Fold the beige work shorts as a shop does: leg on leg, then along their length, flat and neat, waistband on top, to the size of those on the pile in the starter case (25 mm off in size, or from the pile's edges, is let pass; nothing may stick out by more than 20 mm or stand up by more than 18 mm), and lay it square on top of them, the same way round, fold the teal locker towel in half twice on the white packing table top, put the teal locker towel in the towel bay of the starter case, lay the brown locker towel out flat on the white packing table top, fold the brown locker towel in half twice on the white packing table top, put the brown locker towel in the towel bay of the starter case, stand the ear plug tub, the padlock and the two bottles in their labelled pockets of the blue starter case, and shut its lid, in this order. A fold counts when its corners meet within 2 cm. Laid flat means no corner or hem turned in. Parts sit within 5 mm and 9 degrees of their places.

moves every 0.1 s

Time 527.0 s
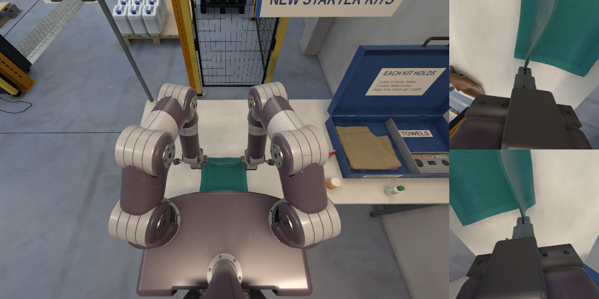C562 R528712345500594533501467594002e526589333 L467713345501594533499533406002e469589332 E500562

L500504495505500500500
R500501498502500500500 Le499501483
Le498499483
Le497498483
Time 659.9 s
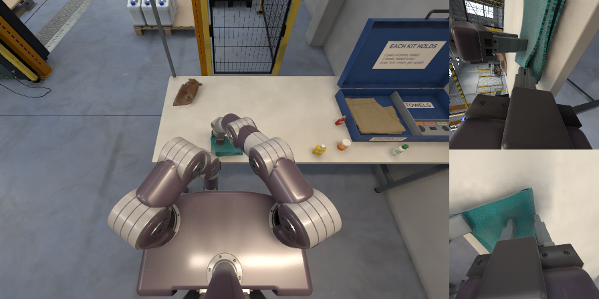C562 R493729390501597524501476597041e513624332 L482727367501534594500594466003e481638311 E500562

L500499500
hold
hold
hold
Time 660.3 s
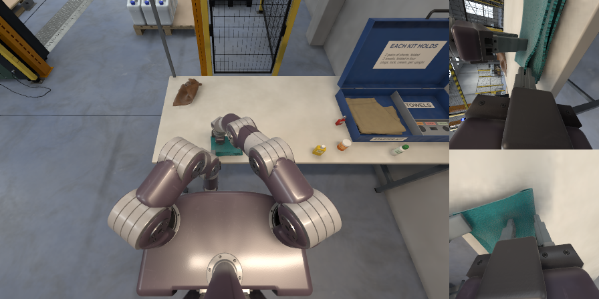C562 R493729390501597524501476597040e513624332 L482727367501534594500594466003e481638310 E500562

R500497499 L500498500
R500495499 L500496501
R500494499 L500494501
R500493499 L500493501
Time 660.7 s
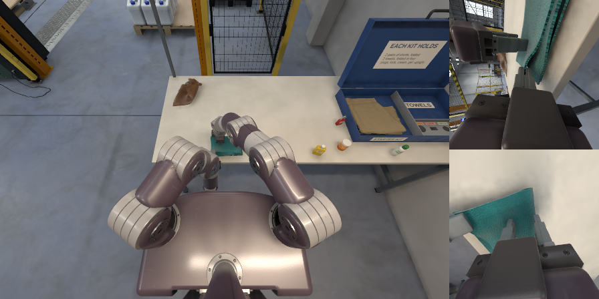C562 R493728389501597524501476597041e513622332 L482726367501535594500594465003e481637310 E500562

R500492499 L500493501
R501491499 L500493500
R504490498 L501492499
R507490497 L501491499
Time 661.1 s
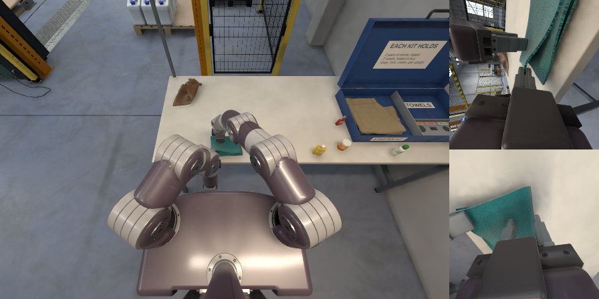C562 R494724389501597524501476597041e513618332 L482723367501534594500594466003e481634311 E500562

R511490495 L501492498
R514490494499500500503 L501493498
R517492493495500500500
R519494491491500500504 L500499497
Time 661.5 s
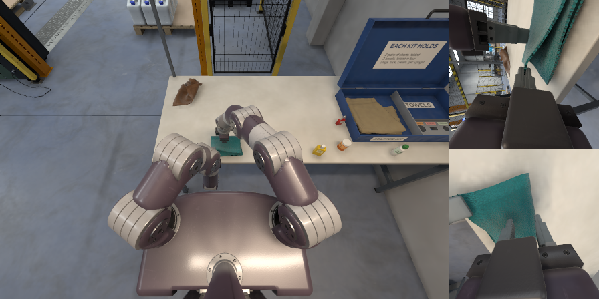C562 R500721387500598522501478598044e516611334 L482720367501534594500594466003e482631311 E500562

R520496489488500500500 L501503496
R521496487486500500503 L501505495
R519497488488500500500 L500505495
R515497491492500500500 L500505495
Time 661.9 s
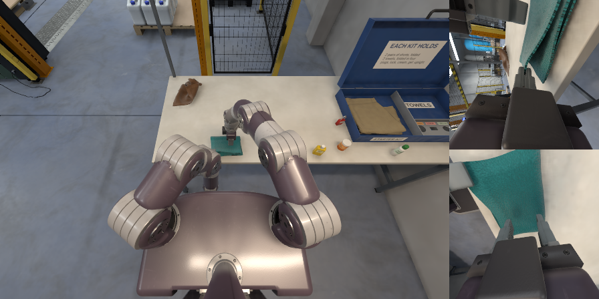C562 R508719383500600504501496600051e522610336 L482722365501534594500594466003e482633310 E500562

R513498492496501500500 L500506496
R511498494 L500506496
R509498495499500500500 L500506496
R507498497500500500503 L500505496
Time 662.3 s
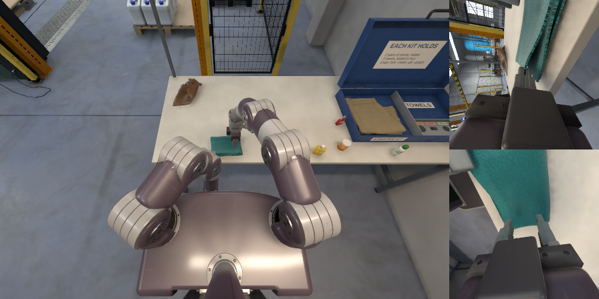C562 R513719380500600500501500600051e525608337 L483725364501534594500594466003e482636309 E500562

R505499498500500500500 L500505497
R504499498 L500504498
L500502498
hold
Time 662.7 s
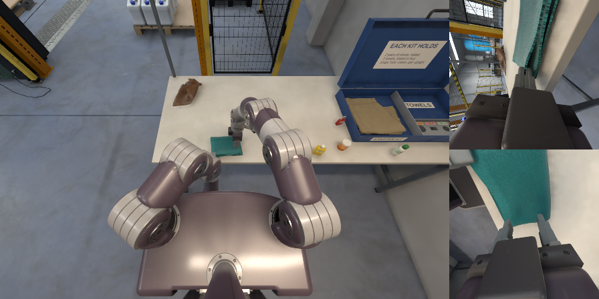C562 R515719380500600500501500600054e526607337 L483727363501534594500594466003e482638308 E500562

hold
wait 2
L500498499500500500510
L500496499500500500512
L500495499
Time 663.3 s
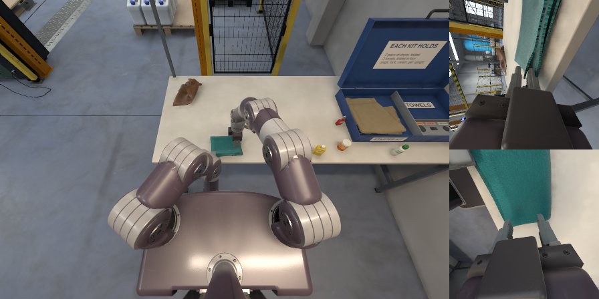C562 R515719380500600500501500600054e526607337 L483726363501534594500594466015e482637308 E500562

L499496498500500500503
L499497497
L500497495501500500504
L500496492
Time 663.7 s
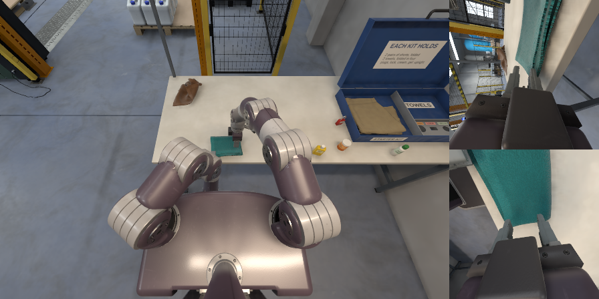C562 R515719380500600500501500600054e526607337 L482725362501534594500594466022e483636308 E500562

L500496490499500500504
R500499496 L501496492494501499500
R501499493 L500497495490502498503
R501498492499500499500 L500497496488502498500
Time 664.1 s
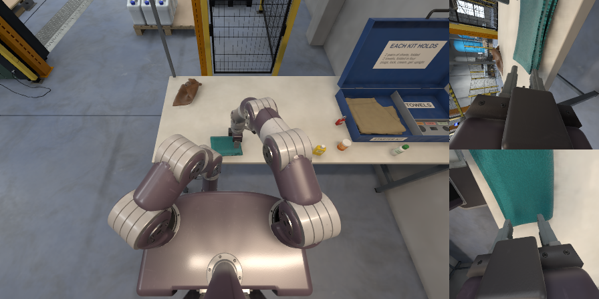C562 R515719378500600500501500600054e526606337 L482724359504544590501590456029e483631309 E500562

R500498491 L500497496487502498503
R500498490499500500500 L500496496487502497500
R501499489498500500500 L500496496487502497503
R501499488498500499500 L501496496487502497500
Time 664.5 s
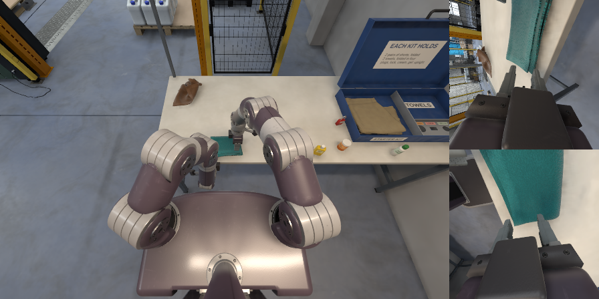C562 R515719374501600497501503600054e526605337 L483722357508560579503579439035e481620313 E500562

R501498487498500499500 L500497496487502497504
R501498486 L500497496487502498500
R501498486498500500500 L500497497487502498503
R501499485 L500497497487502497500
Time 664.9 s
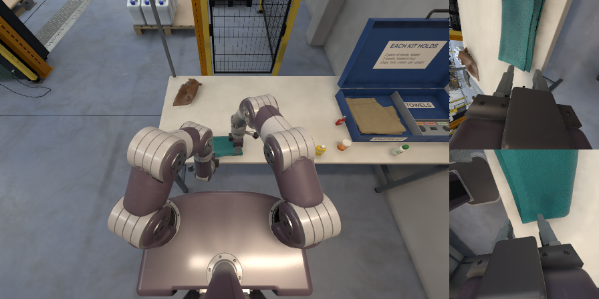C562 R516718368501600495501505600054e525602336 L483722356512574566504566425042e477610317 E500562

R501498486498500499500 L500496496487502497503
R501498485498500499500 L500496495487502497500
R501498485498500499500 L501497496487502498500
R501498485498500499500 L500497496487501500500
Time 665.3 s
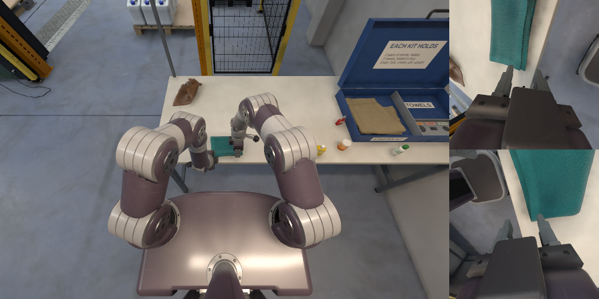C562 R516718362503600492501508600054e524600335 L483720354517585550503550413045e473603321 E500562

R502499484497500499500 L500497494487501503500
R502499485 L500497493487500504500
R501498485498500500500 L501497493486500504504
R501498485498500500500 L501497494486500505500
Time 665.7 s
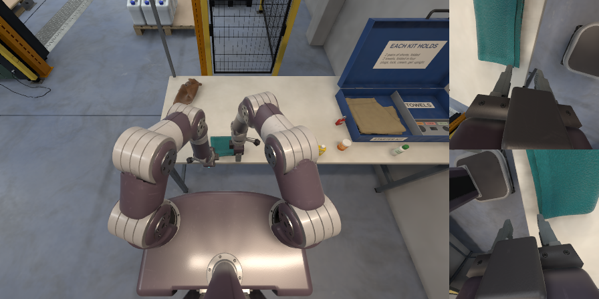C562 R517717356503599489501511599054e524598334 L483719351511594531501531405049e473597323 E500562

R501499486498500499500 L500498494487500505500
R501499487498500499500 L500498494487500504500
R501498487498500499500 L500498494487500504500
R501498488498500499500 L501497493487500505500
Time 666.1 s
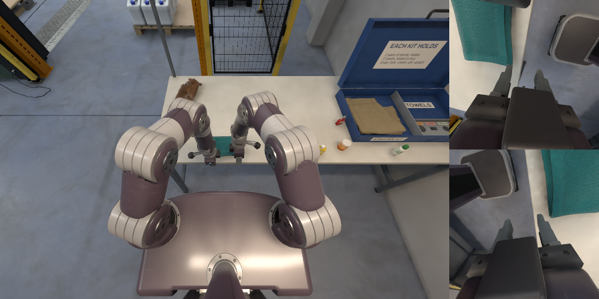C562 R517717351505599486502514599054e523596333 L483719349505599512499512401049e474594325 E500562

R501499488 L501497493487500505503
R501499489499500500500 L500498493487500505500
R501499491499500500500 L500498493487500505500
R501499491498500499500 L501498494488500505500
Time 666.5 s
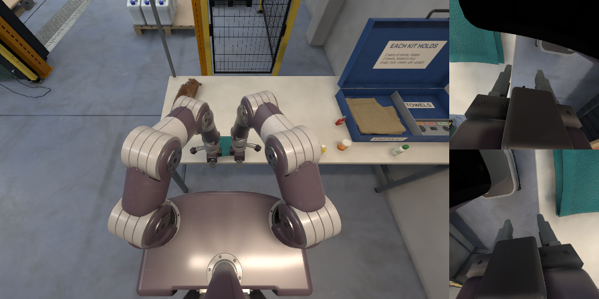C562 R518717346505599484502516599054e522595332 L483718346497600493499493400052e476595327 E500562

R501499493 L500498494489500504500
R500499496 L500498495493500502500
L500499498497500501500
L500499499
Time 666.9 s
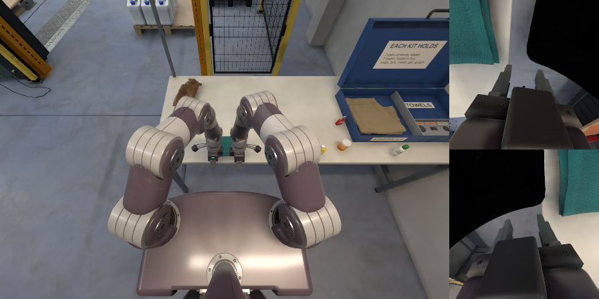C562 R518717345506598483502516599054e522595332 L483718345494598484500483401052e477597328 E500562

hold
R500499499 B501500500
B507500500
B519499500
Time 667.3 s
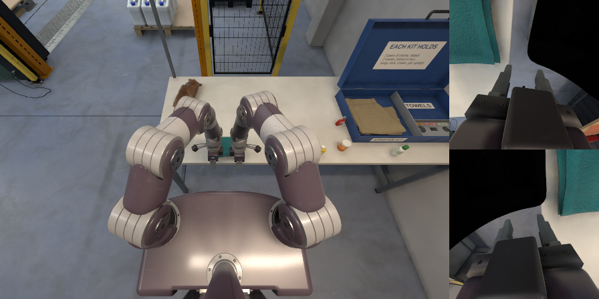C561 R518717346506599484502516599054e522595333 L483717346494599484500484401052e477597329 E500562

B533499500
B543499499
B549499499
B550499499
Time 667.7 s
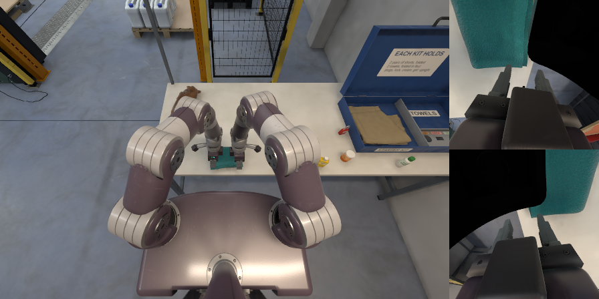C562 R518717345506598483502517599054e522595328 L483718345494598483500483401052e477597325 E500562

B547499500
B540499500
B529499500
B516499499
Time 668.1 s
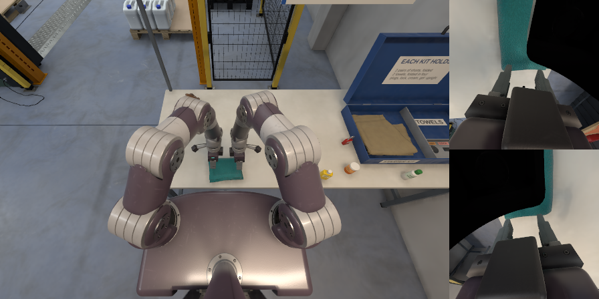C562 R518717344506598483502517599054e522595329 L483718343494598483500483401052e477596325 E500562

hold
hold
hold
hold
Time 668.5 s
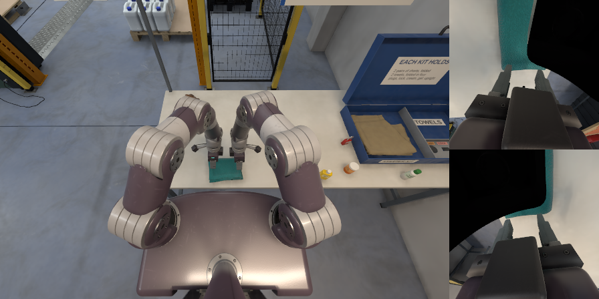C562 R518717345506599484502516599054e522595333 L483717345494598484500484401052e477596329 E500562

hold
hold
hold
hold
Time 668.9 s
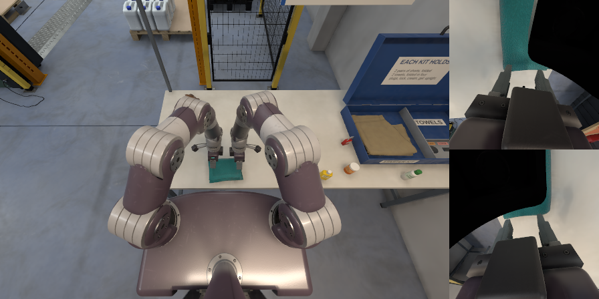C562 R518717345506598483502517599054e522595331 L483718345494598484500483401052e477597328 E500562

R498500503 L499501502500500499503
R497501510500500501500 L498503507
R496503514499500502500 L498505511500500498500
R495505515499500502500 L498506512500500498500
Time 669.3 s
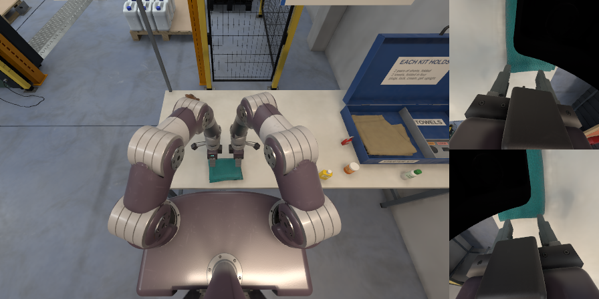C562 R516718350504598482501518598054e523597333 L483720349496598483499483401055e476599330 E500562

R495507515500500502500 L498508510499500498500
R496508513500500502503 L499509507499499497500
R498509508500500503500 L499510505
R498510505 L499511503501500498500
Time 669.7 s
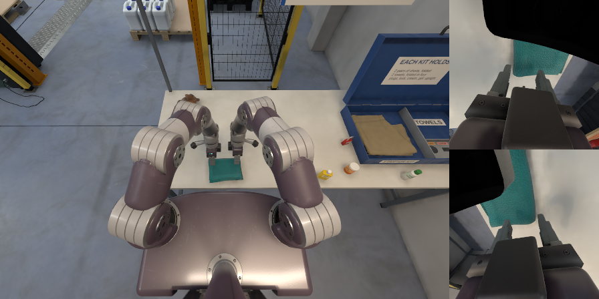C562 R515722355501598482501518598057e524603335 L482724352499598482500482402055e473605332 E500562

R499513502 L500513501
R500514500 L500514499
R500514500 L500513499500500500500
R500514500 L500511499
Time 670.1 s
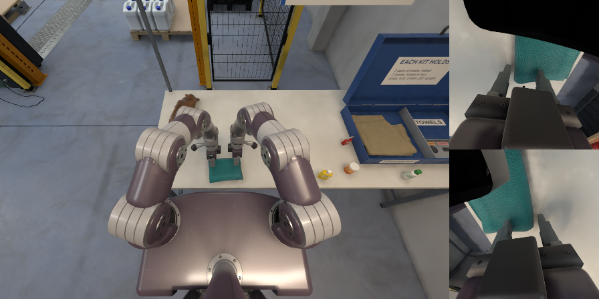C562 R515729356500598482501518598057e524610335 L482730352500598482499482402055e473611332 E500562

R500511499 L500509499
R500508499 L500507499
R500504499 L500504499
L500501499
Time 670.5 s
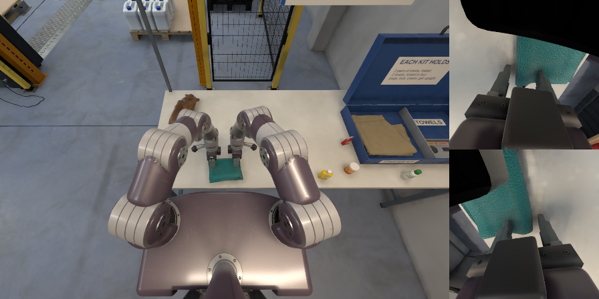C562 R515732356500598482501518598057e524614335 L482733352500598482499482402055e473614333 E500562

R500500499
hold
R500500499500500501495 L500500499500500500497
R500500498
R500500498500500500495 L500500498501500500494
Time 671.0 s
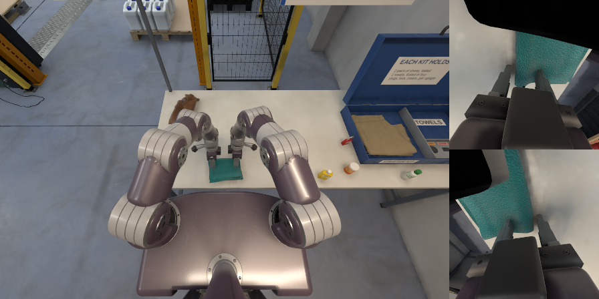C562 R515732355500598482500518598052e524614335 L482733352500598481499481402052e473614333 E500562

R500500497 L500500497500500500500
R500500497500500500493 L500500496499500500495
R500500496 L500500496
R500500496500500500496 L500500496500500500492
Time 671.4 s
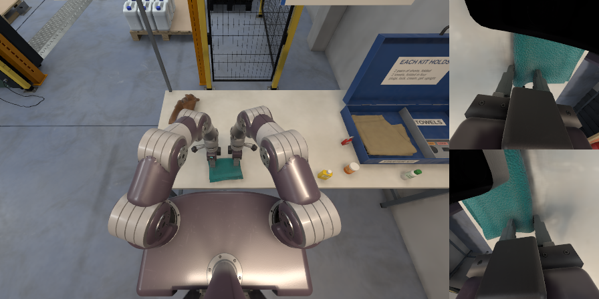C562 R514732355500598481501519598040e524614335 L482733351500598481499481402042e473614333 E500562

R500500495 L500499495501500500500
R500499495501500500493 L500499496502500500496
R500499495502500500500 L500500496502500500500
R500500496502500500496 L500499496502500500494
